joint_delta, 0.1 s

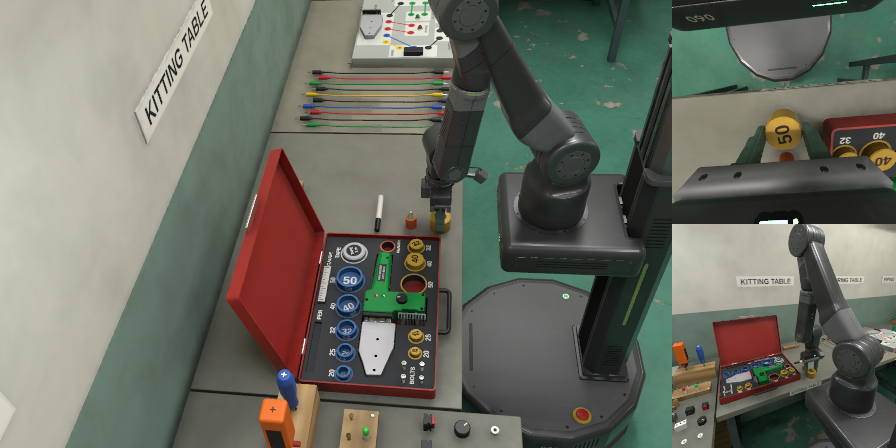R joints -15 39 132 -1 9 16, 309 1 34, 0 0 -100, 0 100 0, 49. Torso joints 435. Base. Camera 313 1118 1191, 15 -68 -72, -99 -12 -9

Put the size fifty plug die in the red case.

R500494500500506499492 B500500500
